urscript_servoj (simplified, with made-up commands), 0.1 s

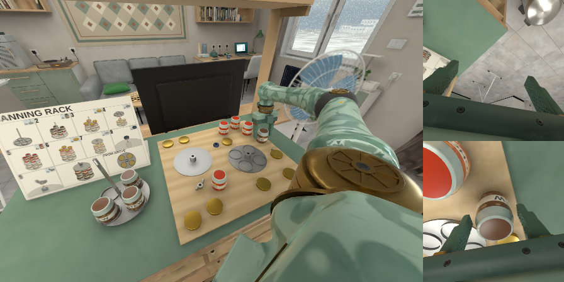R joints 98 90 -100 63 131 -106 -140, 323 -695 51, -15 9 -98, -57 -82 1, 74. L joints 90 64 -36 127 153 -153 120, 443 315 309, 43 -1 -90, -1 100 -1, 110. Torso joints 244. Base. Head -52 39. Camera 160 -67 489, 48 -61 -63, -78 -62 0
right: servoj([1.7118, 1.5795, -1.7485, 1.0933, 2.2828, -1.8526, -2.4420])
right: rq_move(84)
left: servoj([1.5765, 1.1146, -0.6285, 2.2111, 2.6789, -2.6696, 2.0965])
left: rq_move(0)
set_torso([0.244])
set_base([0.000, 0.000, 0.0000])
set_head([-0.9017, 0.6814])

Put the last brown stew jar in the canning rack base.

right: servoj([1.7048, 1.5797, -1.7532, 1.0916, 2.2803, -1.8338, -2.4545])
